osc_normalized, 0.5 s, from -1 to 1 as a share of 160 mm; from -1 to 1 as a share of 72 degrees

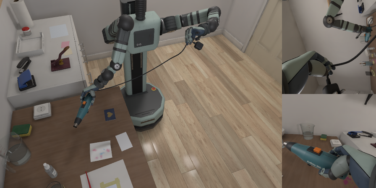R 465 -460 144, 55 -33 -77, -51 -86 0, 38, tips 11 12 104, 19 65 105, 5 61 106, -10 62 102. L 500 107 441, 71 -60 -36, 34 75 -57, 0, tips 12 -46 100, 18 -38 103, 4 -31 99, -10 -38 103. Camera 1254 -400 1025, -64 21 -74, 32 95 0

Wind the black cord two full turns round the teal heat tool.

[0.122, 0.135, 0.309, -0.149, -0.234, 0.006, 0.43, 0.009, 0.006, 0.001, 0.000, 0.000, 0.000, 0.000, 0.000, 0.000, -0.004, 0.006, -0.001, 0.033, 0.528, -0.145, -0.113, 0.093, 0.158, 1.00, 0.000, 0.000, 0.000, 0.000, 0.000, 0.000, 0.000, 0.000, 0.000, 0.000, 0.000, 0.000]
